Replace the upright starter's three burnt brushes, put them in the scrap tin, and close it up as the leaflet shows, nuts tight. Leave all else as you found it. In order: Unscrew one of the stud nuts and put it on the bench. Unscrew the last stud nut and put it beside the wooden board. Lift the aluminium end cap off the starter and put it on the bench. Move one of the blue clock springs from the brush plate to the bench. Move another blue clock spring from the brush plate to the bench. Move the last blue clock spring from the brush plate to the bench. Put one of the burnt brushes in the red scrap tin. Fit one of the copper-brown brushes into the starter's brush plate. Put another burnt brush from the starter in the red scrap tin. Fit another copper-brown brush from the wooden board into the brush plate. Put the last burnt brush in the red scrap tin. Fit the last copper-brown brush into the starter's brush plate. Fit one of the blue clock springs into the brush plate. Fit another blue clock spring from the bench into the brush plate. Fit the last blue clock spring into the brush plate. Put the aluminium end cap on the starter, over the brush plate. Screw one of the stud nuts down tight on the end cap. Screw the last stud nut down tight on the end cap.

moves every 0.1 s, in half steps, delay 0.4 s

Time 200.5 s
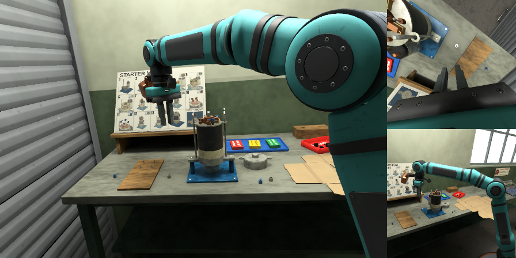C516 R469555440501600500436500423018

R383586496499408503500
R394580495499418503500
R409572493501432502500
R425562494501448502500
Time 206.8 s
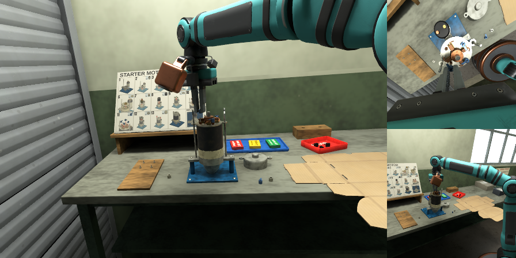C516 R503541427500600500589500455010

R501498497
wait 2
R499498498
hold
R501500497
R501498497
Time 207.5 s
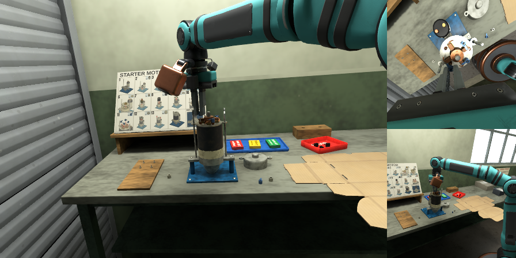C516 R503542427500600500589500455010

hold
hold
R502500499
R502504499500502500500
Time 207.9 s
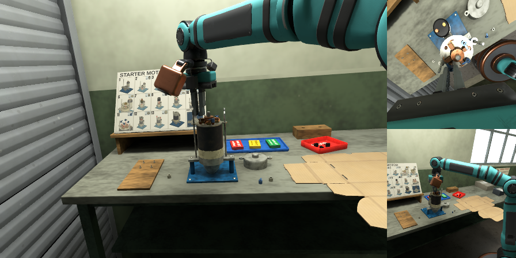C516 R503542426500600500589500455010

R502508499
R501510497
R501510497
R501510497
R502510499
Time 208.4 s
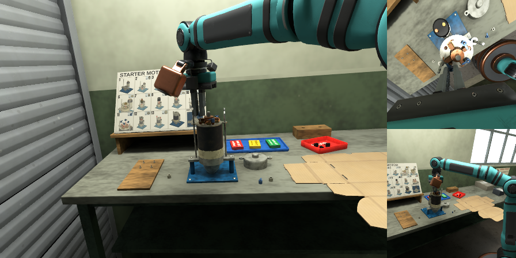C516 R503543426500600500589500454010

R502510499
R502510499
R501510497
R501506497
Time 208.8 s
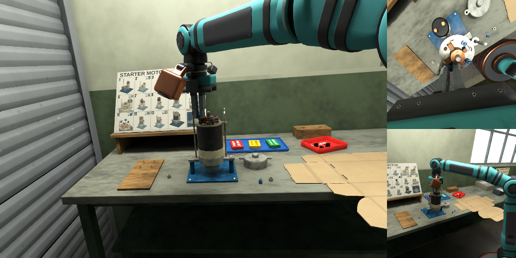C516 R503545426500600500589500454010

R501502497
R502502499
hold
hold
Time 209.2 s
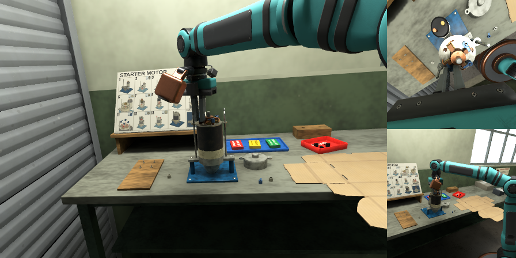C516 R503547426500600500589500454010

R502500499500500500510
R502498499500500500505
R502496499
R500494500
R501488497
R501480497
R501468497
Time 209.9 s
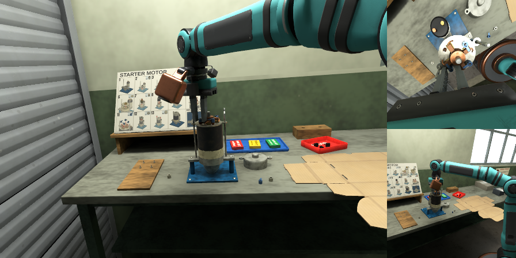C516 R503547426500600500589500454015

R502456499
R502448499
R505444497
R517454490500502500500
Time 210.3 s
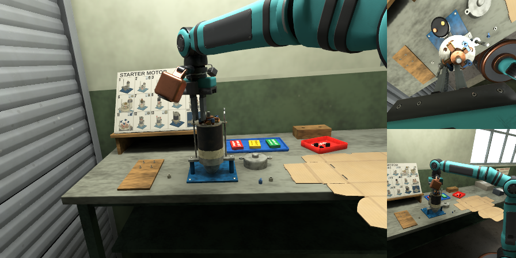C516 R503546426500600500589500454015

R536466482500506500503
R558486472500508500500
R574504468501512502500
R585528464500512500500
